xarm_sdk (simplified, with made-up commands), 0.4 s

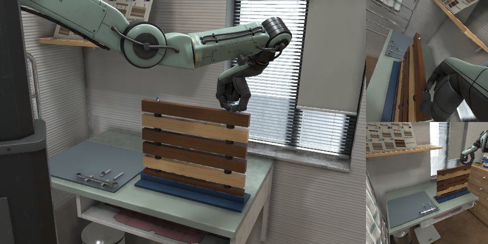R 163 -641 1040, 0 0 -100, 97 26 0, 1, tips 22 39 128, 25 65 131, 8 52 85, -13 49 76. Base. Camera -745 -152 1342, 89 -33 -31, -34 -94 1
arm.set_servo_cartesian([162.9, -641.1, 1039.7, 179.9, 0.3, 104.8])
arm.set_gripper_position(4)
arm.move_thumb(22.1, 38.9, 128.4)
arm.move_index(24.9, 65.4, 130.9)
arm.move_middle(8.5, 51.7, 85.5)
arm.move_ring(-13.3, 48.6, 75.9)
base.move(0.0, 0.0, 0.0)

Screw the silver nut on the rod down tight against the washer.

arm.set_servo_cartesian([162.3, -641.2, 1039.0, 180.0, 0.2, 95.2])
arm.set_gripper_position(0)
arm.move_thumb(24.3, 58.0, 119.4)
arm.move_index(28.7, 47.4, 119.9)
arm.move_middle(8.5, 52.1, 78.5)
arm.move_ring(-13.3, 49.6, 70.8)
